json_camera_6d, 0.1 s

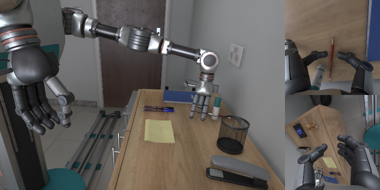R -174 51 381, 27 93 27, -89 14 43, 26, tips 0 -23 145, 23 21 147, 0 21 147, -23 21 147. L 264 76 855, -6 95 30, 44 -24 86, 22, tips 0 21 129, 23 -98 133, 0 -19 131, -23 -102 129. Base. Camera 397, 2 -92 -38
{"right": {"position": [-0.174, 0.051, 0.381], "rotation": [-0.363, 0.353, -0.862, -0.892, 0.136, 0.431], "gripper": 0.026, "thumb": [0.000, -0.023, 0.145], "index": [0.023, 0.021, 0.147], "middle": [0.000, 0.021, 0.147], "ring": [-0.023, 0.021, 0.147]}, "left": {"position": [0.264, 0.076, 0.855], "rotation": [-0.895, -0.187, 0.404, 0.441, -0.244, 0.864], "gripper": 0.022, "thumb": [0.000, 0.021, 0.129], "index": [0.023, -0.098, 0.133], "middle": [0.000, -0.019, 0.131], "ring": [-0.023, -0.102, 0.129]}, "base": [0.000, 0.000, 0.000]}

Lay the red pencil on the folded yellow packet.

{"right": {"position": [-0.174, 0.052, 0.381], "rotation": [-0.363, 0.353, -0.862, -0.892, 0.136, 0.431], "gripper": 0.026, "thumb": [0.000, -0.023, 0.145], "index": [0.023, 0.022, 0.147], "middle": [0.000, 0.021, 0.147], "ring": [-0.023, 0.021, 0.147]}, "left": {"position": [0.265, 0.076, 0.855], "rotation": [-0.896, -0.186, 0.404, 0.440, -0.245, 0.864], "gripper": 0.022, "thumb": [0.000, 0.021, 0.129], "index": [0.023, -0.103, 0.129], "middle": [0.000, -0.019, 0.130], "ring": [-0.023, -0.103, 0.129]}, "base": [0.000, 0.000, 0.000]}
